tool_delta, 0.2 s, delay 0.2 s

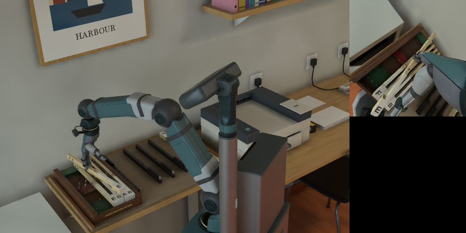R -357 1078 1666, 40 80 -45, -53 60 59, 96, tips 15 -36 106, 23 130 107, 2 130 108. Base. Camera 1233, -2 47 88, 100 5 0

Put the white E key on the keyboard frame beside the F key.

R523519506500513517500t500500500i482497499m518499500 B500500500
